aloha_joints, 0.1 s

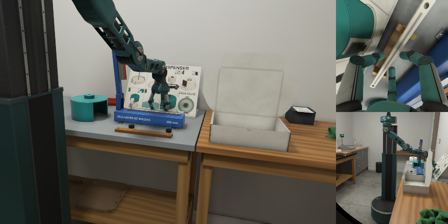R joints -80 46 37 9 -44 165, 176 588 42, 1 0 -100, 0 -100 0, 42, tips 0 -29 153, 26 15 153, -25 14 153. Torso joints 757. Base. Camera 489 -660 373, -20 94 -26, 97 22 4
[-1.390, 0.803, 0.644, 0.162, -0.760, 2.880, 0.28, 0.000, -0.029, 0.153, 0.026, 0.015, 0.153, -0.025, 0.014, 0.153, 0.757, 0.000, 0.000, 0.000]

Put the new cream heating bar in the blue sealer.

[-1.389, 0.803, 0.645, 0.162, -0.760, 2.881, 0.19, 0.000, -0.021, 0.153, 0.018, 0.010, 0.153, -0.018, 0.010, 0.153, 0.757, 0.000, 0.000, 0.000]
